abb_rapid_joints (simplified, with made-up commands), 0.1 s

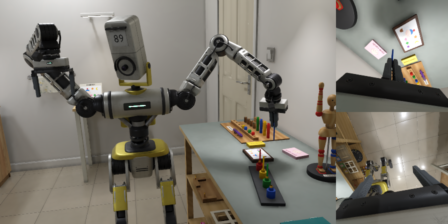R joints 8 139 26 102 -33 104 -151, 282 -289 397, 0 0 -100, 0 -100 0, 110. L joints 6 146 -59 103 -46 55 101, 160 616 164, -18 17 -97, -70 -71 0, 4. Torso joints 333. Base. Camera 1336 -9 559, -96 11 -24, 13 99 -5
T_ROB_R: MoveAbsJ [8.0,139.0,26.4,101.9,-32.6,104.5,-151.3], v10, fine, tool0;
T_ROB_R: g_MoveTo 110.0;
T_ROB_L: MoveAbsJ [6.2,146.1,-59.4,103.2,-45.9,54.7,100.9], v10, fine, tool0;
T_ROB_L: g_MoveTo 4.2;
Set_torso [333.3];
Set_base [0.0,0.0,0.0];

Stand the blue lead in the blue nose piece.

T_ROB_L: MoveAbsJ [5.9,142.2,-48.2,103.5,-51.5,60.7,112.8], v500, fine, tool0;
T_ROB_L: g_MoveTo 0.2;
Set_base [-0.1,0.0,0.0];
